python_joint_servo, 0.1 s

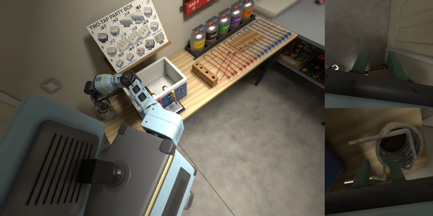R joints 101 37 -102 63 94 -78 67, 590 -330 153, 0 0 -100, 66 75 0, 35. L joints 80 86 -56 131 -109 82 101, 412 408 308, 49 9 -87, 74 -57 36, 38. Torso joints 496. Base. Camera -187 -71 1079, 33 -36 -87, -89 -43 -16
right.servo_j([1.762, 0.654, -1.775, 1.102, 1.644, -1.358, 1.163])
right.gripper.move(0.035)
left.servo_j([1.390, 1.501, -0.973, 2.285, -1.894, 1.430, 1.765])
left.gripper.move(0.038)
torso.move(0.496)
base.move(0.000, 0.000, 0.000)

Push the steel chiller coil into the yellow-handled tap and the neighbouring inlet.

right.servo_j([1.714, 0.643, -1.772, 1.079, 1.626, -1.317, 1.157])
left.servo_j([1.390, 1.501, -0.973, 2.284, -1.894, 1.429, 1.764])
